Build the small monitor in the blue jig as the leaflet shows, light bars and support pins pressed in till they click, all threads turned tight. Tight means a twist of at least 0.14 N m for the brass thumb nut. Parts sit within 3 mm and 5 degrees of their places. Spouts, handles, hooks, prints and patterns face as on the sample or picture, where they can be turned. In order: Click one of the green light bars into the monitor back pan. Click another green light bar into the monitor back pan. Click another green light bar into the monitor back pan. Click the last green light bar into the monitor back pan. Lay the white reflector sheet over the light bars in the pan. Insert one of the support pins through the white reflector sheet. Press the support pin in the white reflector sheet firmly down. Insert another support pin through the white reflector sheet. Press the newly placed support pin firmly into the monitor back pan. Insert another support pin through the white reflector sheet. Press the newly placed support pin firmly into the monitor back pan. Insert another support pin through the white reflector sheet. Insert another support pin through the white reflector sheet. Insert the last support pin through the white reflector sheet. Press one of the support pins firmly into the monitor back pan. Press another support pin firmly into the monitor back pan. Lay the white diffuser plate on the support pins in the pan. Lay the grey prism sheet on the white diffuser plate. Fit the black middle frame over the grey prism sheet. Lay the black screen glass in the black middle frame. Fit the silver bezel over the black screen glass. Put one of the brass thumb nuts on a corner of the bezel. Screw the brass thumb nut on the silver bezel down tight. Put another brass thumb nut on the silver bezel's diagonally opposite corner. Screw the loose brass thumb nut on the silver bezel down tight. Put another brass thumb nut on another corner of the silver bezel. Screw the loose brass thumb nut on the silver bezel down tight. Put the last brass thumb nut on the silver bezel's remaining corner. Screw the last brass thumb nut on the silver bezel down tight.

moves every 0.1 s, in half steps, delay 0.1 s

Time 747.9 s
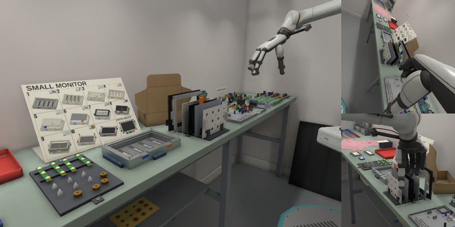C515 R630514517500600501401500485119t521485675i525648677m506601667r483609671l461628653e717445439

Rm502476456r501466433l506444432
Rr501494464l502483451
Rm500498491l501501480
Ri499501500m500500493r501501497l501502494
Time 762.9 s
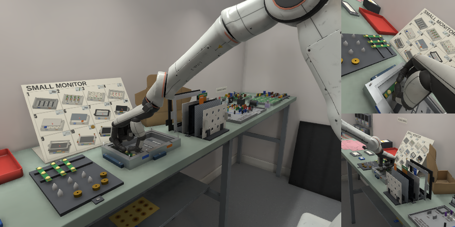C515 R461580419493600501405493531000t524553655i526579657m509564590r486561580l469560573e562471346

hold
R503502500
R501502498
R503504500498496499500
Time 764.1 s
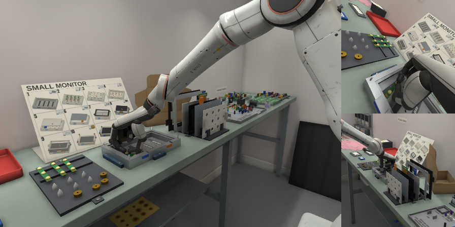C515 R461582419491600502403491523000t524552653i526579656m509564589r485561580l469560573e560472349

R504510495498508496500l500500499
R504500495500508497500
R502492497500508500500i502491496
hold
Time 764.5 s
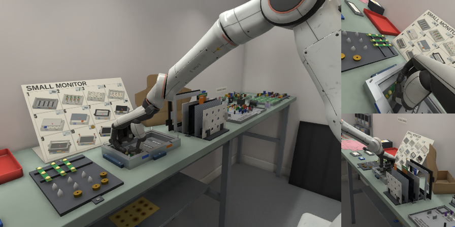C515 R461581419493600501404493527000t524553654i526579656m509564589r485561580l469560572e561472348

R501494498t501506497i501493497r500501499
Rt501504498i500495498
Rl501500501
Ri501495498m500500501r500500501
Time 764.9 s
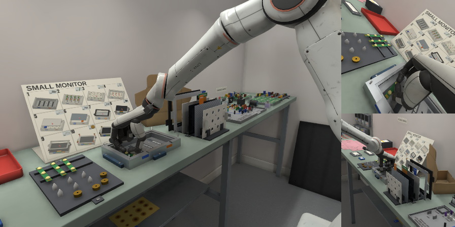C515 R461581419493600501405493529000t524553655i526579657m509564589r486561579l468560572e561472347

hold
hold
hold
R503500500t500502499i500498499
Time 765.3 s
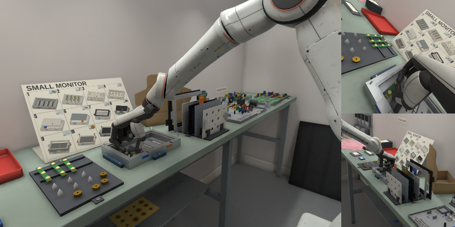C515 R461581419493600501405493529000t524553655i526579657m509564590r486561580l469560573e561471347

Rt500501500i499500500
R501502498t500499500i500501500
R501500498t500498500i500502500
Rt500497500i500503500
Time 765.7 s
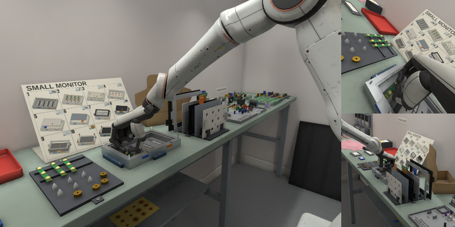C515 R461581419493600501405493529000t524553655i526579657m509564590r486561580l469560573e561472347

Rt500496500i499504500
Rt500495500i499506500m500499506r500499502l501498503
Rm500498510r500497508l500499505
Rm500498511r500498505l500499506
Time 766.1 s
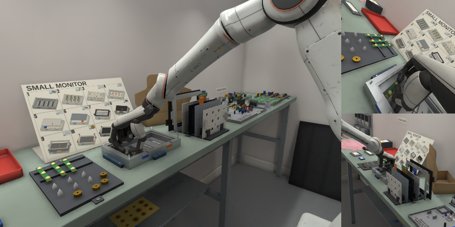C515 R461581419493600501405493529004t524549655i525583657m509563591r486561581l469559573e561472347

Rt501499500m500498506r500496506l500499503
R502492501501502498500m500499504r500497505l502497505
R504484505501504498500m500500503l501497505
R504476505501504496500t500501500r500500503l501498504
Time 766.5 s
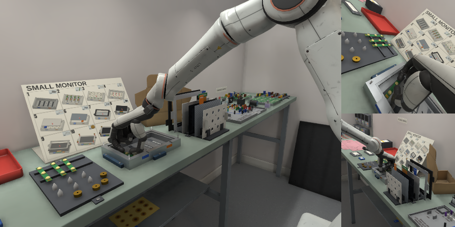C515 R461581419494600501405494530006t524546655i525587657m509560602r486556589l469557579e561471347

R505474506501506496500m499501502r500501502l500500502
R504482505m499501502r500501502l501501502
R503492502501502498500i500499499r500501502
Rm500501501
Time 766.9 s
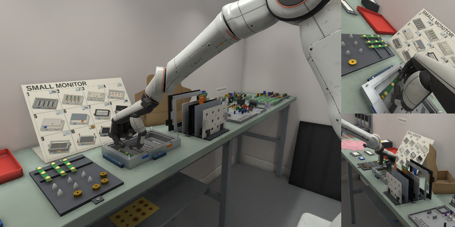C515 R461576420496600502406495533006t525547655i525587657m509561604r486556593l470555584e562471345

hold
hold
R500500497500494500500
R498506493500486500500
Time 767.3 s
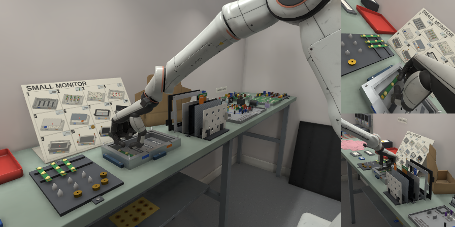C515 R462576420496600502406496533006t524547655i525587657m509562605r486557594l470556585e562470345

R497514490500482500500
R497518490499482502500
R499516494499490502500
R501512498500496500500t500502500i500497500
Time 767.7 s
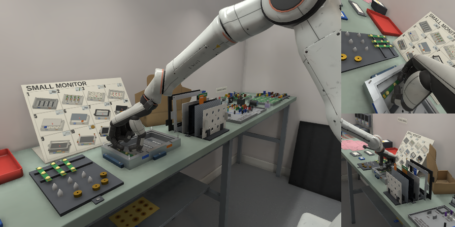C515 R460579419496600502402496522006t524547655i525587657m509562605r486557594l470556585e560472348

R504508498t500505500i501495500
R502506497
Rt500504500i501495500
Rt500503500i500495500
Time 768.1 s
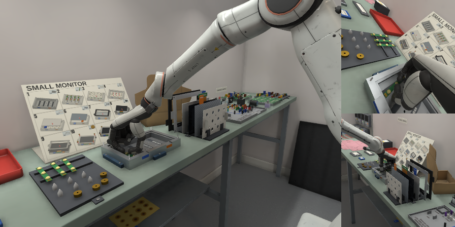C515 R461581419496600502402496520000t525551655i526583657m509562605r486557594l470556585e560473348

Ri500495500
Rt500498500i500495500
Rt500500499i500499500
Rt501503498i501497498m500500499r500500499l500500499
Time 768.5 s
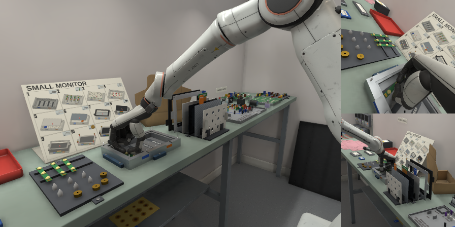C515 R461581419496600502402496520000t524552655i526579657m509562605r486557594l470556585e560473348

Rt501507497i501494496m500500496r500500496l500500496
Rt501509496i501492495m500500495l501500496
R503498500m500500495r500500496l501501496
R503496500t501510496i502491495m500500495r500500496l501501496
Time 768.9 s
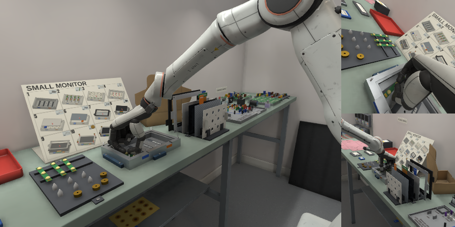C515 R460581419496600502402496520000t524552654i526578657m509562602r486557591l470556582e560473348

R502494501m500500496r500500496
R500492500m500500496r500501496l500501497
R501492498m500500496r500501496l500501497
R501492498
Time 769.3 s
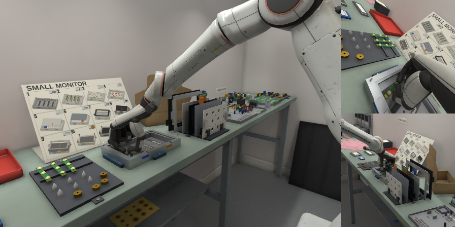C515 R460581419496600502402496520000t524552655i526578657m509562596r486557586l470557578e560473348

R503492500t502507497i501494497m500500496r499501496l500501497
R503494500499502502500t501504498i500496498m500501496l500501497
R501494498499504502500r499502498
R501496498500506500500m500501499r500502499
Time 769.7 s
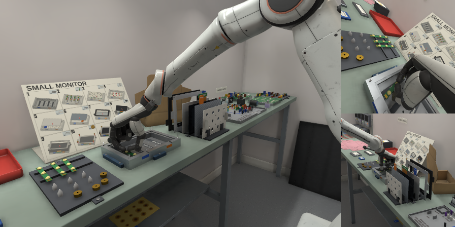C515 R461579419496600501402496521000t524552655i526578657m509562591r486558582l469559574e560472348

R501498498500506500500m500501500r500502499
R502500501497508500500
R502500501497508500500
R503498500499508502500
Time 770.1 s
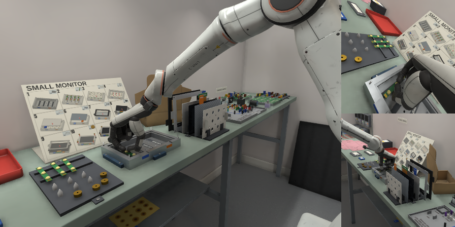C515 R460579419496600500403496526000t524552655i526578657m509564590r486560580l469559573e561472347

R501498498500508500500
R501498498500506500500
R501500498500504500500
R503498500
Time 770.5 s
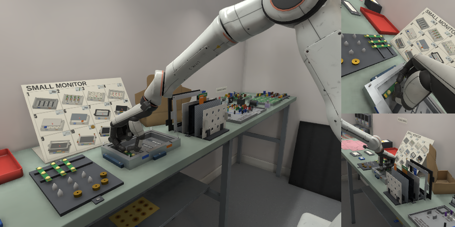C515 R460579418496600500405496531000t524552655i526578657m509564590r486560580l469559573e561471347

hold
hold
hold
R503500500502502504500
R504502501504504505500
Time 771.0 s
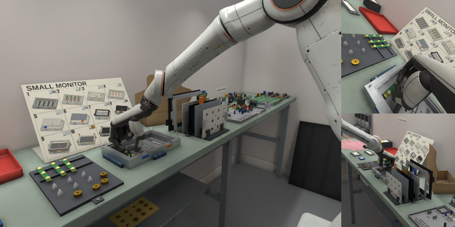C515 R460579418496600500405496532000t524552655i526578657m509564590r486560580l469559573e561471346

hold
R502502501502502501500
R501502498
R501504498500500500500
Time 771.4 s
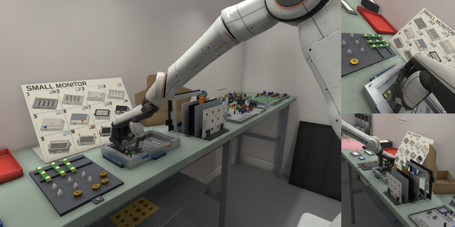C515 R461580419493600502406493534000t524552655i526578657m509564590r486560580l469559573e562471346

R503502500498496499500
R503504502495492496500
R502506501495490496500
R502510501498492499500
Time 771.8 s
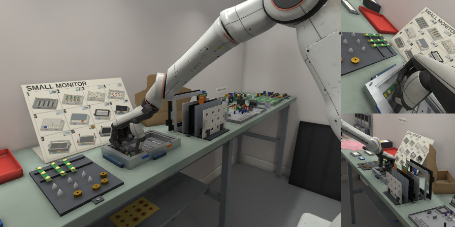C515 R461581419495600500405495531000t524552655i526579657m509564590r486560580l469559573e561472347

R503522500500494500500t501506498
R503532500498496499500t501507497i501495498
R503532500i501494498m500500499r500501499
R503530500500502497500t500509498i501493498
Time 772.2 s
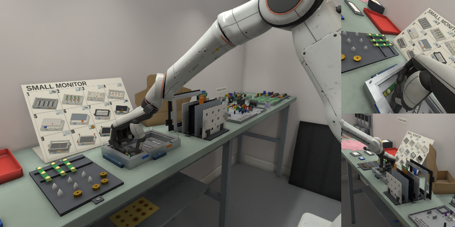C515 R460582419495600499404495527000t525552654i526578655m509564590r486560580l469559573e560473349

R503518500500506497500t500510497i501492497
R501506498498508496500
R501498498500508497500
R503490500500508500500
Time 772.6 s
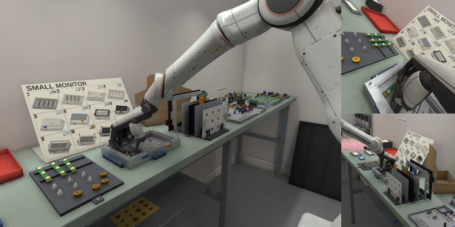C515 R460582419497600498405497530000t524552654i526578656m509564589r486561580l469559573e559473348

R503490500
hold
hold
hold
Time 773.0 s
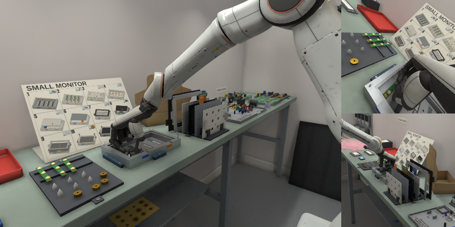C515 R461581419497600498406498534000t524552655i526578657m509564589r486561580l469559573e560472347

hold
R501498498
Rt501507497i501493497
R501494498t500502499i500498499
R501488498t500499500i500501500
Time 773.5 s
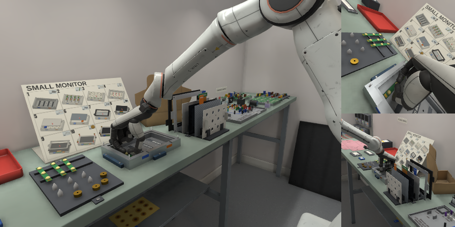C515 R461581419497600498406498534000t524552655i526578657m509564589r486561580l469559573e560472347

R495472496i500502500
R484460491i499503500m500500503r500499502l500499502
R463454480501502498500t500494500i499508500m500499508
R442454467503502500500t501492500i499510500m500499508r500497508l501497507
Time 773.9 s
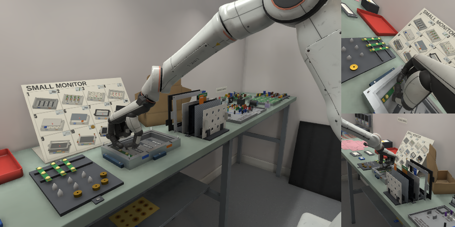C515 R458575417496600498406497534000t524551655i526580657m509563590r486560581l469558574e561471346

R425464460503502500500t500493500m500499504r500498505l501499505
R416478456502502501500m500498506r500499504
R410492454502502501500t500499500m500500508r500500503l500500502
R412498455503502502500m500500508l500500502
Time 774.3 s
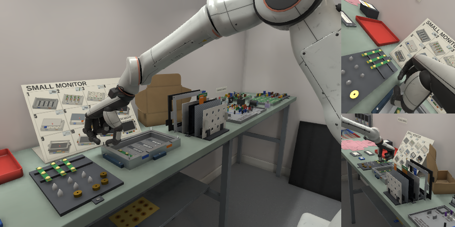C515 R440569409497600500407497536011t524544655i525590657m509561599r486558587l469557579e555473343

R414508455503502502500m500500503r500500503l500500502
R421514459503502502500m500500502r500500503l501500502
R441514469l501500502
R466510482r499500503l500500502
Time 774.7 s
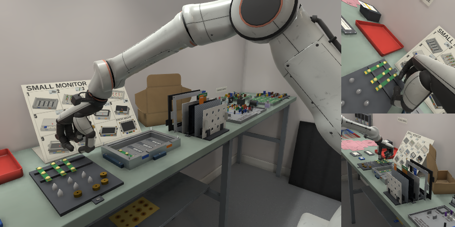C515 R422571400497600501407497537011t524544655i525590657m509561605r486558591l469556582e544479342

R486504492r500499502l500500502
Rr500499502l500499502
Rl501499501
hold
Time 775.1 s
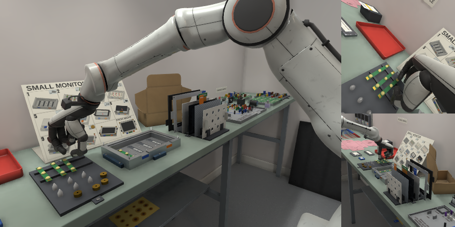C515 R418572398496600502407496537011t524544655i525590657m509562606r486557594l469556584e541481342

hold
hold
R502516494
R500532490502502501500
R500536490
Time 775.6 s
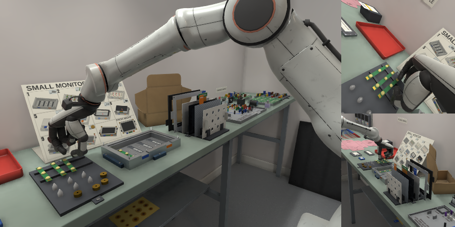C515 R418573398496600502407496537011t524544655i525590657m509562606r486557594l470555584e541481342

R502522494t500503500i500497500
R502512497t500505500i500495500
R503506500i500495500
Rt500503500i501495500
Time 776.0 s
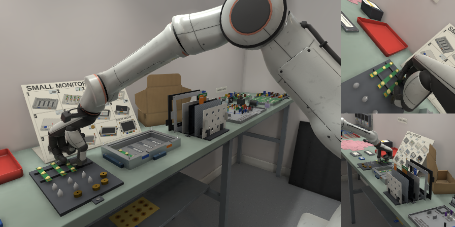C515 R418579397496600503408495538008t524546655i525588657m509562606r486557594l470555584e540482342

Rt500502500i501495500
Rt500502500i501495500
Rt500503500i500495500
Rt500504500i500495500
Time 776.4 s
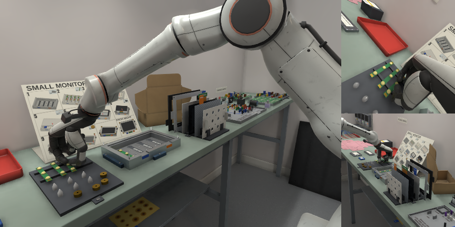C515 R418579397496600503408495538001t524549655i526582657m509562606r486557594l470555584e540482342

Rt500504500i500495500
Rt500504500i501495500
R503496500t500501499i500498499m499500499
R504492501t501505497i501495497m500500496r500501497l500501497
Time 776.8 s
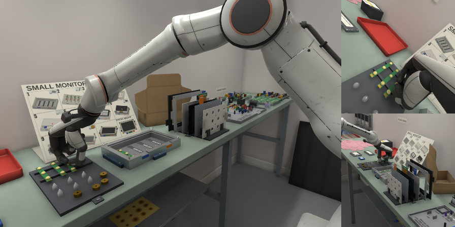C515 R418579397496600503408495538000t524552655i526578657m509562606r486557594l470555584e540482342

R512478507t501508495i501492495m500499495r500500496l501500496
R524462515t501509495m500500495r500500496l501501496
R547452527499498502500t501508496i501493496m500500495r500500496l501501496
R569452541497496500500t501505497i501496497m500500495r500500496
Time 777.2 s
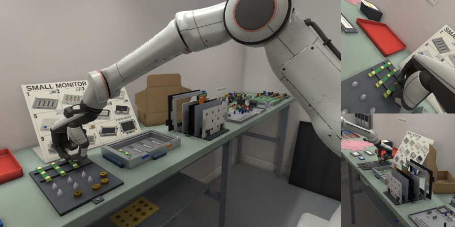C515 R420575398496600503408495538000t524551655i526577657m509561601r486557590l470556581e542480342

R582456550t501504498i501497498m500500496r500500496l500501497
R587468551498496499500t501505497i501496497m500500496r500501496l500501497
R590482553498496499500t501506497i501495497m500500496r499501496l500501497
R593490556497496500500t501507497i501494497m500500496r499501496l500501497
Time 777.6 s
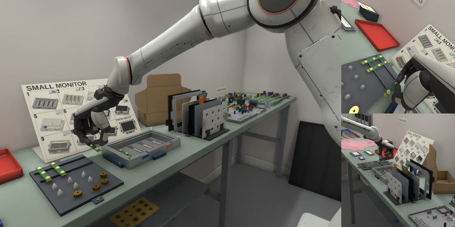C515 R437567408495600502407495535000t525552655i526578657m509562595r486557585l470558577e553473342

R593500556t501508496i501493496m500501496r499501496l500501497
R590510556498498499500i501492496
R585526553498496499500m500502498r500502498l500501498
R577536547t501510496i502491496r500502499
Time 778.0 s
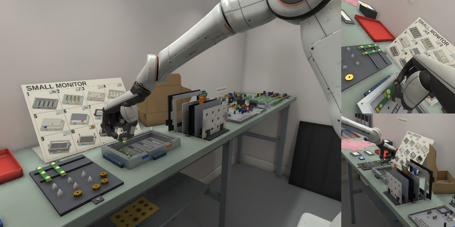C515 R457567420494600501406494533000t525552655i526578657m509562590r486558581l469559573e562470344

R556544531r500502499
R534548518
R514538508t501508496i501492495r500501499
R506524502
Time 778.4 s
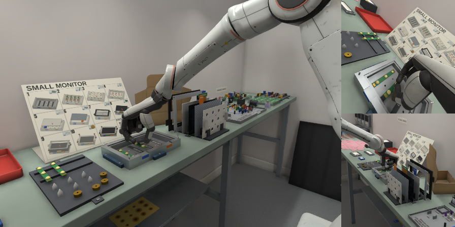C515 R469576427494600500405494532000t524552655i527578657m509564589r486560580l469560572e564471349

R503510500
R503502500500498500500t501507496i501493496
R501498498t501504498i501496498
Rr499501500
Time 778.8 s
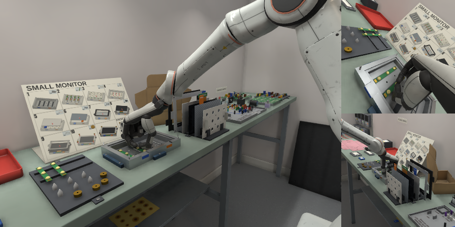C515 R470580428494600500405495531000t524552655i526578657m509564589r486561579l469560572e564472350

Rr499500501l501499501
Rm500500501
R500498500503500502500
R498498499507500508500
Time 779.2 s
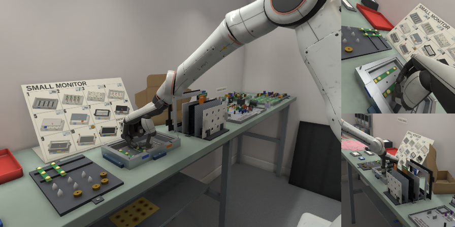C515 R470580428495600500405495531000t525552655i526578657m509564589r485560580l469559573e564472350

R500498497507500508500
R501500498505500504500
R501502498
R501504498
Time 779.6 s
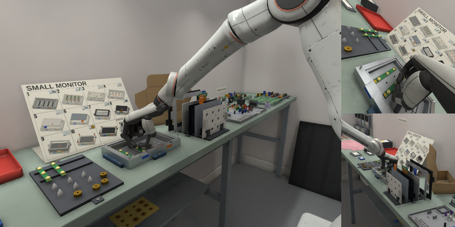C515 R469580428491599504405490531000t525552655i526578657m509564590r485560580l469559573e565471349

R502504501498496499500
R502504501497494498500
R502504501497492498500
R502506501498490499500
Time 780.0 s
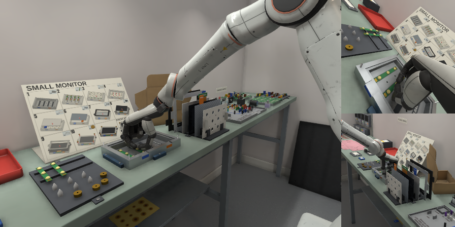C515 R469581428492600503405491529000t525552655i526578657m509564590r485560580l469559573e564472350

R502516501498492499500t500505498i501495497
R503528500t500507498i501494497m500500499r500501499
R503532500500498497500t500508498i501493497
R501532498500500497500t500509498i501492497
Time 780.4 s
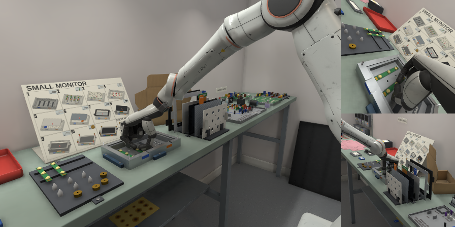C515 R469582428492600501403492524000t525551654i527578656m509564590r485560580l469559573e563473352

R501524498500502497500t500510497l500501500
R501512498500506497500i501491496
R501502498498508499500
R501494498498510499500
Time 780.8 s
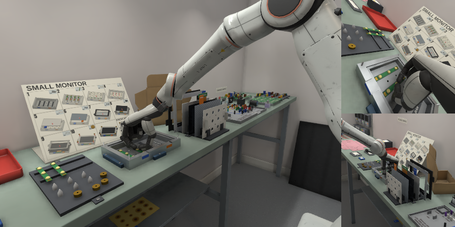C515 R469582428494600501404494526000t525551654i526578656m509564589r486561580l469560573e563473352

R501490498500508500500
Rt501508496i502492496
Rt502509496i502491495
hold
